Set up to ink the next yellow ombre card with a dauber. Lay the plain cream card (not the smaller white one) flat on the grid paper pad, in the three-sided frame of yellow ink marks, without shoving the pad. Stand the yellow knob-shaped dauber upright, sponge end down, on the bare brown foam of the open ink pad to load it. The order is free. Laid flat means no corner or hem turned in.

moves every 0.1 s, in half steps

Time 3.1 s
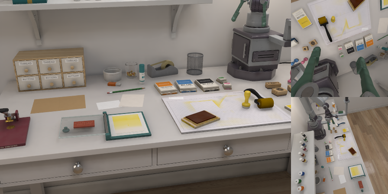C523 R598557560483598492409488540100

hold
R495506495500498502500
R485516489499494506492
R470532475498490511500
R453548461497484515493
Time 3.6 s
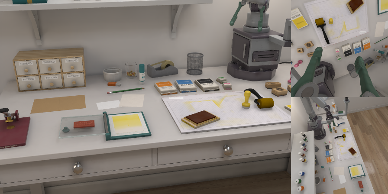C523 R593562556478597491408483535089

R443560450493478516500
R440566445491476514494
R439570443487476509500
R441572441485478505493
R446566444482480500500
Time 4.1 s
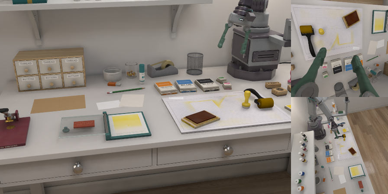C523 R578581541474593476404477517072

R453558450481482496500
R454552454480484494494
R451556449476482491500
R446560444473482487494
R448560445472482485500
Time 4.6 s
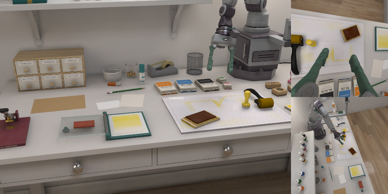C523 R566595529486589457401487506060

R448558447471480486495
R451554449469480488500
R453552452469482488496
R456548456469482490500
R462542463472482493500
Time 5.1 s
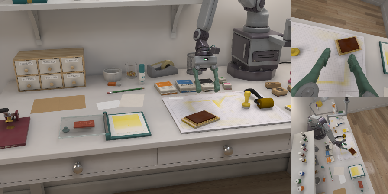C523 R554611516507573432401499489051

R470532473479484496500
R480520484487490497500
R490510492494496499500
hold
hold
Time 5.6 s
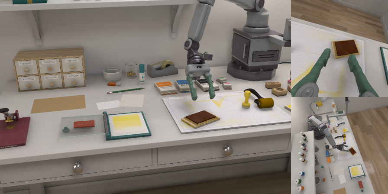C523 R550615513513567427402500482051

hold
R500508498
R499520496
R498536492
R497546486
R498544480
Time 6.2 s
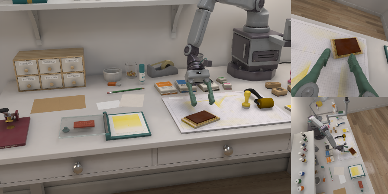C523 R550622511513567427402500482051

R496536472
R494520462
R491508457
R491502457
R494502458
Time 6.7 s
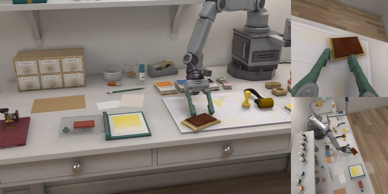C523 R548627502513567427402500482051

R496500468
R496500480
R498500490
R499500496498500500497
R500500500498500500496
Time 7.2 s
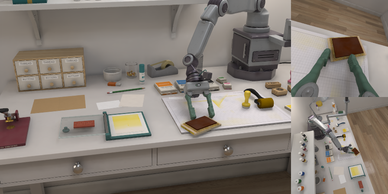C523 R548627496513567427402500482051

R500500500500500500500
R500500500500500500503
R500500500
hold
hold
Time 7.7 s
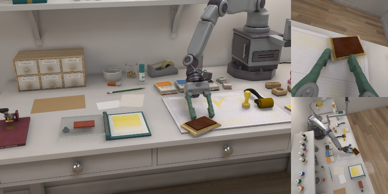C523 R548627496513567427402500482050

R501490504
R502476508
R509456514500494500500
R520440520500488500500
R535434523500480502500
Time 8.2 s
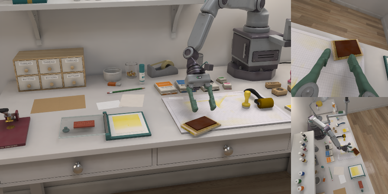C523 R550618499516567427402499478050

R548436525500472502503
R558446525500466502500
R561458526498464500504
R560472524498462500500
R560482524500462500500
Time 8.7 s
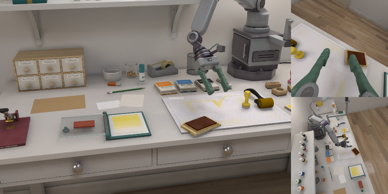C523 R564605506535567434413497451054

R560488524500462500500
R558490525500462498500
R554490526500464498503
R554490526500464500500
R554492524500462500500
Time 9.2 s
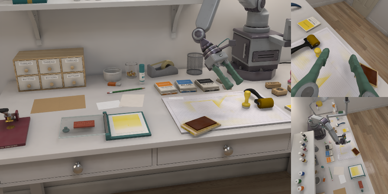C523 R579602513555567449434497425057

R554498524500462498500
R550508523499464496500
R548518523501464496500
R546526523503466495503
R541528522503470495500
